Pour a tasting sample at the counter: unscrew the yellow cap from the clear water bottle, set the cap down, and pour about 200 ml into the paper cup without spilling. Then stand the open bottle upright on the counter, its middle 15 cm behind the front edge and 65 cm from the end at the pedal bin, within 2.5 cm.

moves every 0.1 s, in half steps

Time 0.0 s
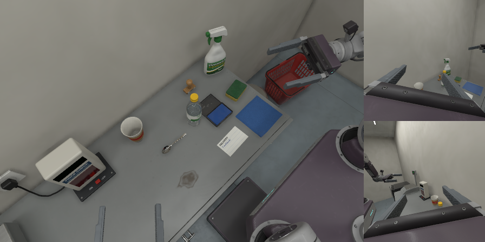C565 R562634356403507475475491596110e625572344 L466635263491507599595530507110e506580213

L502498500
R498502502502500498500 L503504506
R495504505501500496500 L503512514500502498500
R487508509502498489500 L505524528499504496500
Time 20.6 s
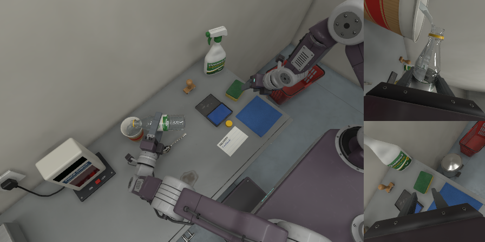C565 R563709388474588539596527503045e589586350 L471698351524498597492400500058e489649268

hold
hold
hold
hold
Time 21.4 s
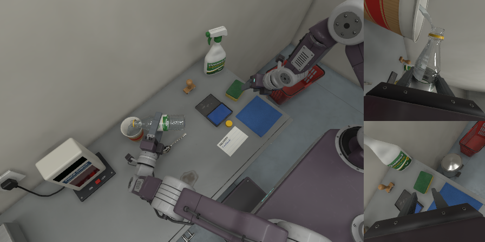C565 R563709388474588539596527503045e589586350 L471698351524498597492400500058e489649268

L504506497500500508500
L504512497501500516500
L504516499501500524500
L504512499501500528500
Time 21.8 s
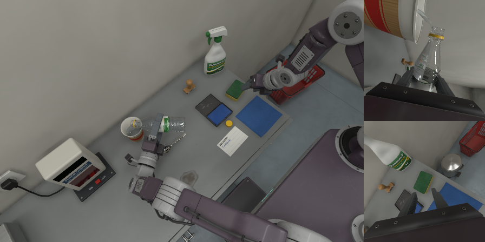C565 R563709388474588539596527503045e589586350 L471701351524501597503400500058e490650268

L504502499502500530500
L502494498500500533500
L502490498500500535500
L502488500502500534500
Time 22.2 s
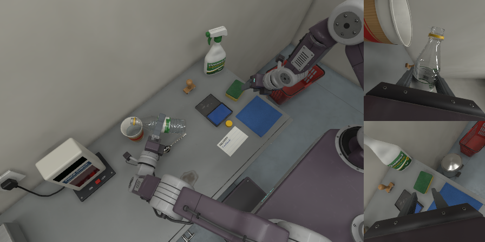C565 R563709388474588539596527503045e589586350 L471701351523506597527404499058e489645268

L502488500502500532500
L502488500502502530500
L502488498501502528500
L502490498501500524500
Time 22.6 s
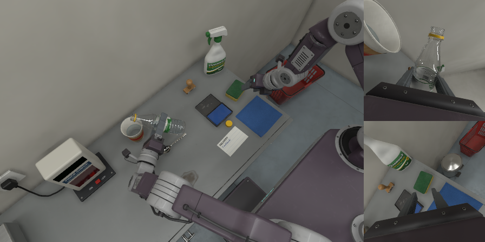C565 R563709388474588539596527503045e589586350 L471699351522510597548413498058e488639269

L502492498499500516500
L502494500500502508500
hold
hold
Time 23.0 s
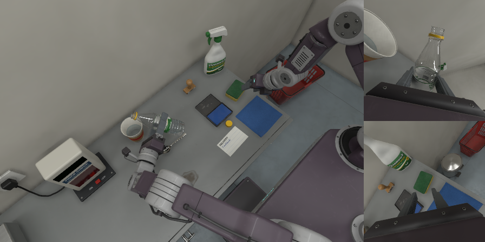C565 R563709388474588539596527503045e589586350 L471699351521512597555417498058e488637269

hold
hold
L503496495501498504500
L503496493502498510500
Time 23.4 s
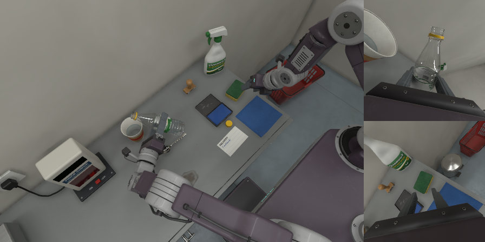C565 R563709388474588539596527503045e589586350 L471699351521512597556417498058e488637269

L502494489501500516500
L501494485502500520500
L502494477501500526500
L503492473502500532500
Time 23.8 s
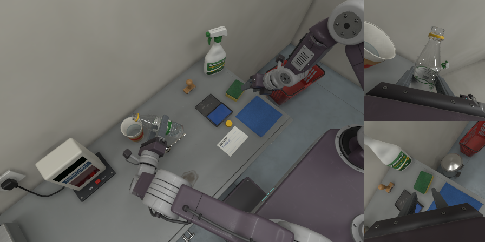C565 R563709388474588539596527503045e589586350 L471698348518514597568427498058e487633268

L502492467503502536500
L501492463503502538500
L502494459501500536500
L501494453501500536500
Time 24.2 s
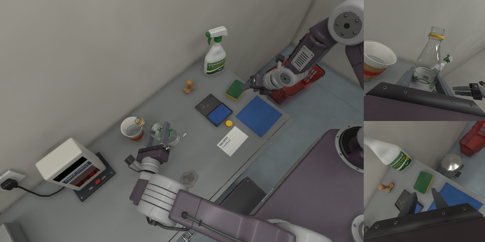C565 R563709388474588539596527503045e589586350 L471697340513517598586448497058e485627264

L502494445501502536500
L501496439501502536500
L501498429503502536500
L503500418503502538500
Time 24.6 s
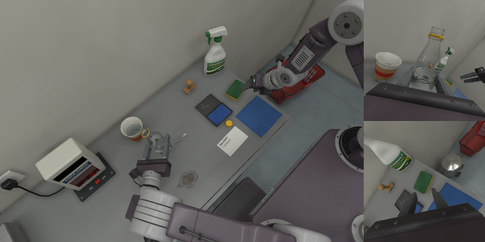C565 R563709388474588539596527503045e589586350 L471697327509520598596474497058e483622256

L503502408501500536500
L503508400500502533500
L504516395500502522500
L503524396501502514500
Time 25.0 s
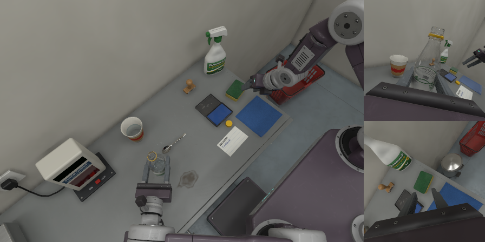C565 R563709388474588539596527504045e589586350 L471699307504521598600497497058e481622239

L503538410
L503550428
L504552455
L504546477
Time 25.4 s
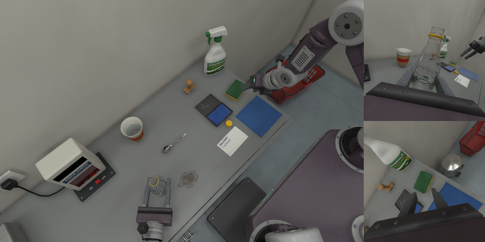C565 R563709388474588539596527504045e589586350 L471708291504520598600500496058e481632227

L502536491
L504522497
L504510499
hold
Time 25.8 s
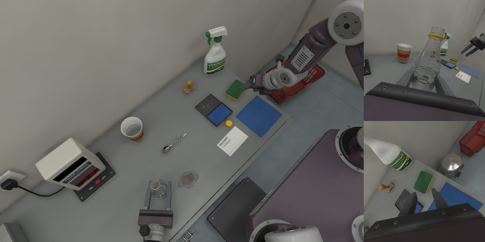C565 R563709388474588539596527504045e589586350 L471713290504520598600500496058e482637226

hold
hold
L502502500500500500540
L502502500500500500540
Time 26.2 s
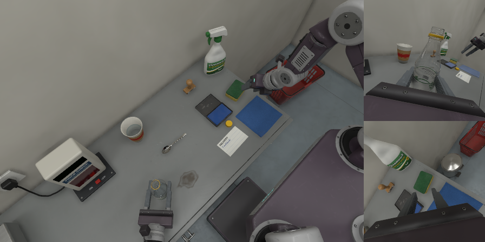C565 R563709388474588539596527503045e589586350 L471714290504521598600500496058e482637226

L502502500500500500540
L502500500500500500536
hold
hold
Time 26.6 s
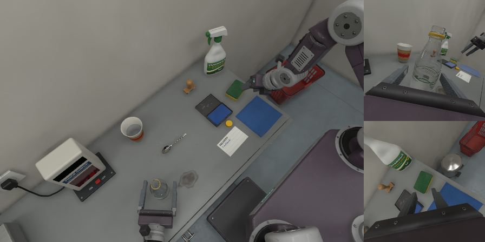C565 R563709388474588539596527503045e589586350 L471714290504521598600500496100e482638226

L504498497
L502496487
L501492475
L500486455498500500500
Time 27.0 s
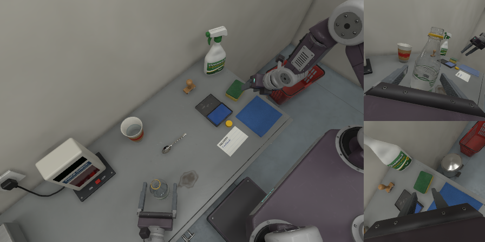C565 R563709388474588539596527503045e589586350 L471713288504521598600500496100e482637224

L500478437
L499468421494500501500
L500460413490500500500
L499456421486500501500
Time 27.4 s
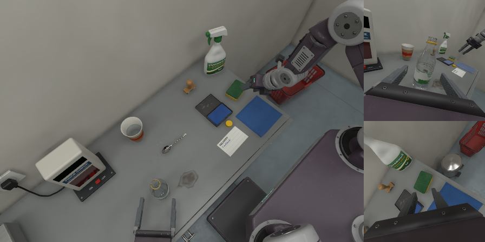C565 R563709388474588539596527504045e589586350 L470708272503525597600500497100e485629212

L503458438486502501500
L502466459488502500500
L501476475492502500500
L502486489
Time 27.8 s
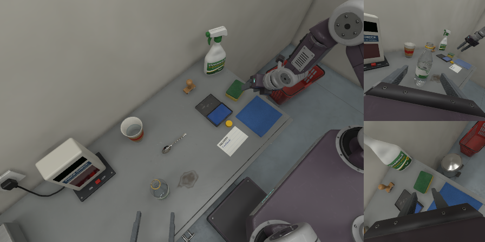C565 R563709388474588539596527503045e589586350 L470701262503533594600500497100e488618207

L502494498498500500500
hold
hold
hold
